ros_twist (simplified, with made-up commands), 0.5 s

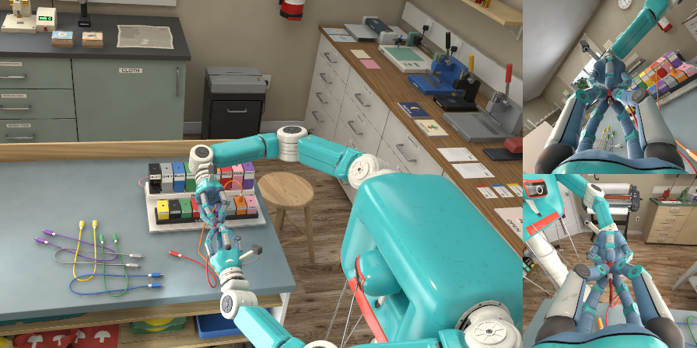R 428 -314 228, -8 96 -26, 72 -13 -68, 6, tips 0 -10 122, 10 0 123, 0 9 123, -9 0 122. L 426 -283 220, 7 -96 25, -100 -7 0, 11, tips 0 13 123, 13 0 124, 0 -11 123, -13 0 124. Base. Camera 672 727 1123, -26 -78 -56, -96 23 12

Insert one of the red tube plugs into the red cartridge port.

right_twist: {linear: {x: 0.007, y: -0.213, z: -0.008}, angular: {x: -0.73, y: -0.02, z: -0.04}}
right_gripper: {position: 0.000}
right_thumb: {thumb_x: 0.000, thumb_y: 0.006, thumb_z: -0.011}
right_index: {index_x: -0.007, index_y: 0.000, index_z: -0.019}
right_middle: {middle_x: 0.000, middle_y: -0.005, middle_z: -0.019}
right_ring: {ring_x: 0.007, ring_y: 0.000, ring_z: -0.017}
left_twist: {linear: {x: -0.004, y: 0.048, z: -0.014}, angular: {x: 0.00, y: 0.00, z: 0.00}}
left_gripper: {position: 0.030}
left_thumb: {thumb_x: 0.000, thumb_y: 0.016, thumb_z: 0.000}
left_index: {index_x: 0.016, index_y: 0.000, index_z: 0.000}
left_middle: {middle_x: 0.000, middle_y: -0.020, middle_z: 0.000}
left_ring: {ring_x: -0.018, ring_y: 0.000, ring_z: 0.000}
cmd_vel: {linear: {x: 0.000, y: 0.000}, angular: {z: 0.000}}
